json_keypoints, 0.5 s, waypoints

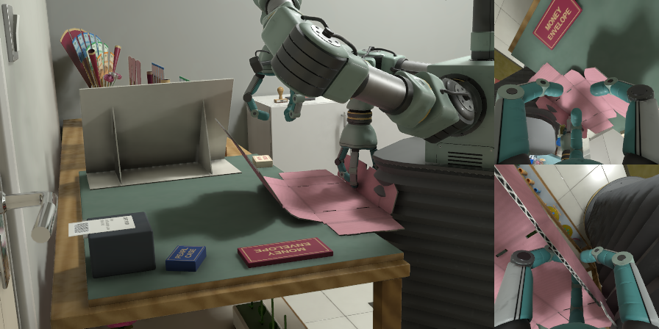R 316 27 33, 3 3 -100, -97 23 -3, 24, tips 0 -21 135, 13 7 138, -21 12 140. L 311 365 243, 0 0 -100, 82 57 0, 44, tips 0 30 133, 26 -15 133, -26 -15 132. Base. Camera -364 1387 439, 58 -78 -23, -81 -59 -4
{"right": {"points": [311.5, 22.6, 153.0, 336.9, 21.6, 33.7, 294.4, 31.7, 32.5], "thumb": [0.0, -20.6, 134.7], "index": [12.6, 7.2, 138.2], "middle": [-21.1, 12.3, 140.2]}, "left": {"points": [311.0, 365.0, 363.5, 337.0, 383.6, 243.4, 284.3, 346.6, 243.5], "thumb": [0.0, 30.5, 132.7], "index": [25.8, -15.2, 132.6], "middle": [-25.9, -15.4, 132.2]}, "base": [0.0, 0.0, 0.000]}

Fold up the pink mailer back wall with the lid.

{"right": {"points": [311.6, 22.6, 153.0, 335.1, 22.0, 33.6, 296.2, 31.2, 32.6], "thumb": [0.0, -21.6, 136.7], "index": [-1.5, -0.8, 136.1], "middle": [-28.2, 15.6, 146.6]}, "left": {"points": [311.1, 364.9, 363.5, 337.0, 383.4, 243.4, 284.6, 346.5, 243.5], "thumb": [0.0, 29.7, 133.5], "index": [26.0, -15.4, 132.7], "middle": [-26.8, -15.6, 132.6]}}
